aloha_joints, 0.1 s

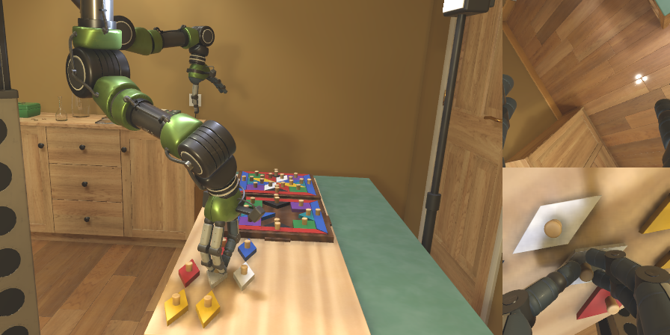R joints 86 -12 90 34 -86 74, 148 -498 42, -10 -3 -99, -96 -26 10, 6, tips 0 -14 145, 12 8 147, -12 12 147. L joints 0 37 61 0 -109 0, 727 221 255, 48 0 -88, -88 0 -48, 126, tips 0 75 145, 12 -74 147, -12 -74 147. Torso joints 831. Base. Camera -350 -1049 427, 70 67 -25, 70 -71 4
[0.000, 0.645, 1.066, 0.000, -1.910, 0.000, 1.00, 0.000, 0.075, 0.145, 0.012, -0.074, 0.147, -0.012, -0.074, 0.147, 1.500, -0.202, 1.569, 0.586, -1.506, 1.299, 0.05, 0.000, -0.014, 0.145, 0.012, 0.008, 0.147, -0.012, 0.012, 0.147, 0.831, 0.000, 0.000, 0.000]

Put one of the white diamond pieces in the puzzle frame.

[0.000, 0.646, 1.066, 0.000, -1.910, 0.000, 1.00, 0.000, 0.075, 0.145, 0.012, -0.074, 0.147, -0.012, -0.074, 0.147, 1.501, -0.202, 1.569, 0.586, -1.505, 1.298, 0.00, 0.000, -0.008, 0.143, 0.012, 0.006, 0.145, -0.012, 0.005, 0.145, 0.831, 0.000, 0.000, 0.000]
